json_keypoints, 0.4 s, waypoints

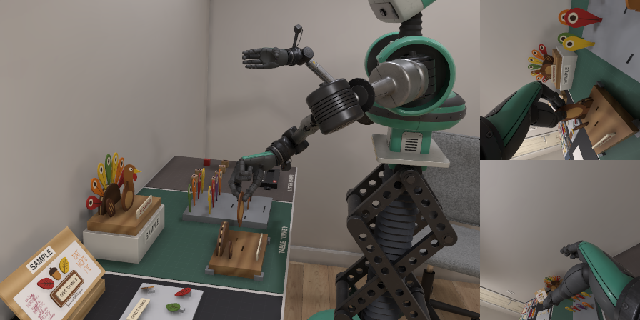R 471 -200 458, 16 99 -1, 99 -16 -5, 96, tips 15 -12 123, 21 106 124, 4 106 125, -13 107 122, -28 104 102. L 410 311 133, 5 76 -64, -100 1 -6, 0, tips 15 -41 125, 24 -53 126, 7 -54 125, -10 -42 56, -22 -42 51. Base. Camera 202 1407 589, 19 -93 -30, -98 -21 5
{"right": {"points": [451.7, -318.4, 459.8, 413.5, -190.7, 461.0, 527.9, -209.1, 455.5], "thumb": [14.9, -12.0, 123.1], "index": [21.1, 105.7, 124.2], "middle": [3.9, 106.3, 125.3], "ring": [-12.5, 106.7, 121.6], "little": [-28.1, 104.4, 102.2]}, "left": {"points": [404.2, 219.3, 210.5, 399.9, 311.1, 132.8, 419.8, 311.0, 134.1], "thumb": [15.3, -40.8, 124.5], "index": [24.3, -52.8, 126.0], "middle": [7.2, -54.3, 124.5], "ring": [-9.9, -42.4, 56.0], "little": [-21.7, -41.6, 51.3]}, "base": [0.0, 0.0, 0.000]}

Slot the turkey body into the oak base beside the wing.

{"right": {"points": [451.6, -318.3, 459.9, 413.5, -190.6, 461.1, 527.9, -209.1, 455.4]}, "left": {"points": [385.9, 275.6, 194.0, 381.4, 366.8, 115.4, 401.4, 366.6, 116.7], "thumb": [17.1, -59.6, 116.5], "index": [21.1, -43.1, 121.7], "middle": [6.1, -46.8, 120.6], "ring": [-10.0, -42.6, 55.7], "little": [-21.0, -40.6, 52.1]}, "base": [0.3, -0.2, 0.000]}
